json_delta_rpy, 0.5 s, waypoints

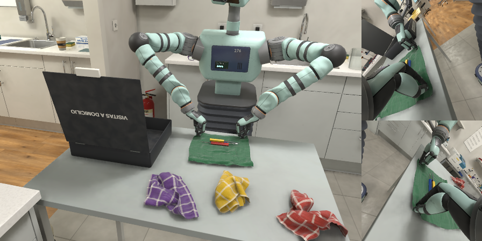R 415 -101 13, 0 0 -100, 35 94 0, 0, tips 13 33 106, 14 43 106, 5 37 58. L 394 90 11, 0 0 -100, -34 94 0, 0, tips 13 -36 102, 14 -44 103, 6 -38 52. Base. Camera 1502 36 598, -88 -18 -43, -20 98 1

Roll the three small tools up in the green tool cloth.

{"right": {"position": {"x": -0.3, "y": 0.9, "z": 4.8}, "rotation": {"roll": 0.0, "pitch": 3.4, "yaw": 0.1}, "thumb": {"thumb_x": 2.1, "thumb_y": 20.7, "thumb_z": -7.8}, "index": {"index_x": 4.1, "index_y": -19.2, "index_z": -9.0}, "middle": {"middle_x": 0.0, "middle_y": 0.0, "middle_z": -4.5}}, "left": {"position": {"x": 2.3, "y": -0.8, "z": 8.4}, "rotation": {"roll": 0.2, "pitch": 3.1, "yaw": 0.0}, "thumb": {"thumb_x": 1.0, "thumb_y": -7.9, "thumb_z": -3.1}, "index": {"index_x": 2.0, "index_y": 8.0, "index_z": -3.0}, "middle": {"middle_x": 0.0, "middle_y": -0.1, "middle_z": 0.0}}, "base": {"forward": -0.2, "left": 0.1, "turn_left": 0.0}}
